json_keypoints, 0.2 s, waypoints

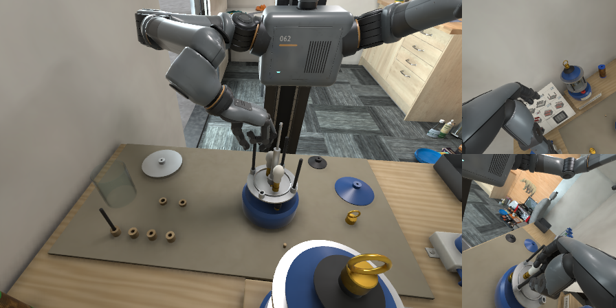R 518 -162 215, 0 14 -99, -14 98 14, 20, tips 17 29 123, 25 65 125, 6 65 125, -13 40 66. L 610 119 500, -1 0 -100, -100 0 1, 96, tips 17 13 122, 29 -106 123, 6 -107 125, -18 -107 121. Base. Camera 952 -176 562, -75 -7 -66, -8 100 -2
{"right": {"points": [518.6, -178.2, 334.3, 521.0, -181.4, 212.7, 515.3, -142.2, 218.1], "thumb": [16.9, 28.8, 123.3], "index": [25.1, 65.1, 124.9], "middle": [5.6, 65.5, 124.9], "ring": [-13.1, 40.3, 66.3]}, "left": {"points": [611.2, 119.3, 620.0, 552.4, 119.5, 500.3, 668.4, 119.4, 499.6], "thumb": [16.9, 12.6, 122.0], "index": [29.1, -106.0, 123.5], "middle": [5.6, -106.9, 124.6], "ring": [-18.0, -107.0, 121.0]}, "base": [0.0, 0.0, 0.000]}

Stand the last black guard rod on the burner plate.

{"right": {"points": [519.6, -179.4, 356.1, 522.1, -182.8, 234.5, 516.3, -143.1, 240.0], "thumb": [17.0, 28.8, 123.4], "index": [25.0, 65.0, 124.9], "middle": [5.6, 65.6, 124.9], "ring": [-13.3, 39.8, 65.8]}, "left": {"points": [611.2, 119.4, 619.9, 552.4, 119.6, 500.3, 668.4, 119.6, 499.5]}}
